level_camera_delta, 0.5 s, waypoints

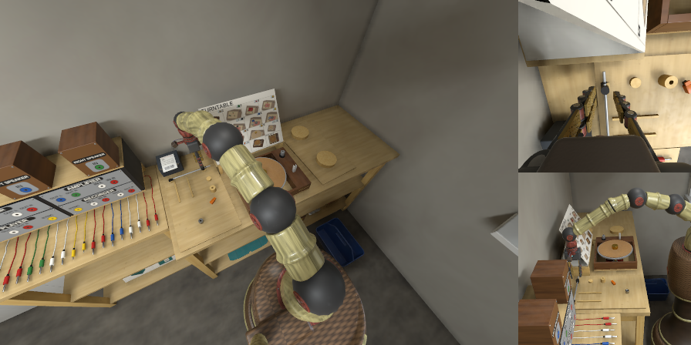R -327 815 673, 1 100 -1, 42 -2 -91, 36. Base. Camera 899, 0 81 59, 100 -1 0

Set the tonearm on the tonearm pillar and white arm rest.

R503543499501498501500 B500500500
